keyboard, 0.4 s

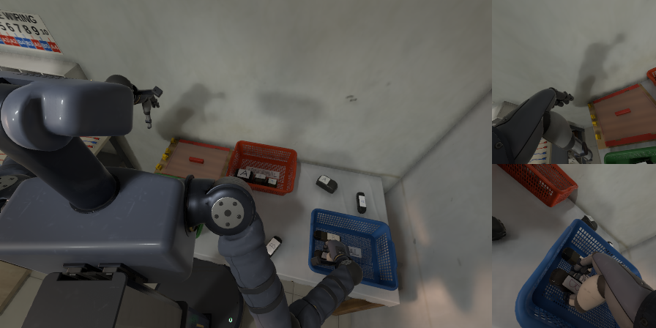R 348 971 263, 0 100 0, 22 0 97, 29, tips 16 23 124, 24 67 126, 7 67 125, -10 43 56, -22 42 51. L -351 613 688, 0 100 0, 1 0 -100, 96, tips 15 12 123, 21 -106 124, 4 -106 125, -13 -107 122, -28 -104 102. Base. Camera 1780, 1 80 60, 100 -2 0

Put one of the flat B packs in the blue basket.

R> f31 x15
